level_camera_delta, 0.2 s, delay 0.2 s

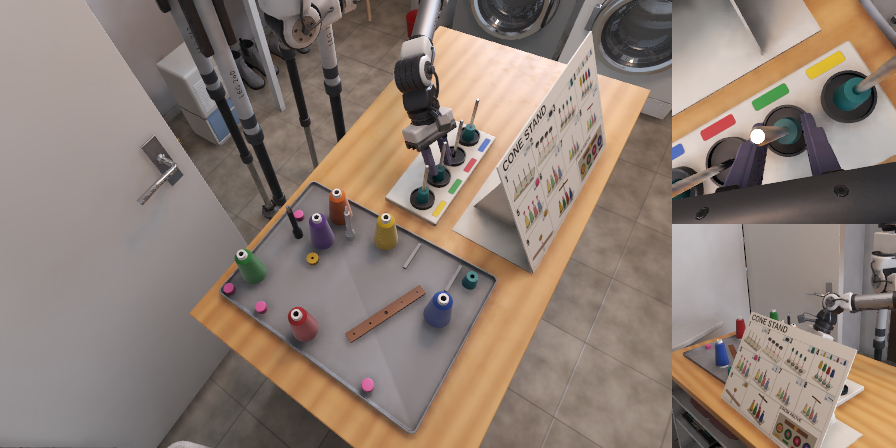R 166 753 581, 30 87 -40, -81 1 -58, 33. Base. Camera 820, -9 86 50, 99 11 0

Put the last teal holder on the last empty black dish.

R498418494499499501500 B500500500
